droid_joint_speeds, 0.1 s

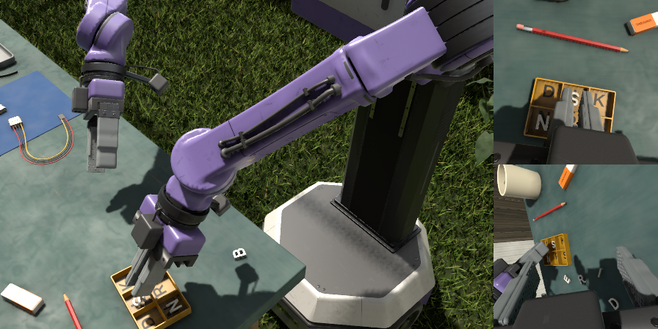R joints 103 40 62 97 85 23 -112, 625 -61 106, 50 58 -64, -6 -71 -70, 94. L joints 116 14 34 82 81 33 -121, 679 128 47, 56 -6 -82, -10 -99 0, 11. Torso joints 692. Camera 822 540 698, -45 -54 -71, -77 64 0

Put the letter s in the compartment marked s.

[-0.01, 0.01, 0.01, -0.01, 0.03, 0.00, -0.04, 0.00, -0.03, -0.02, 0.00, -0.03, -0.02, -0.02, 0.04, 0.89, 0.000]
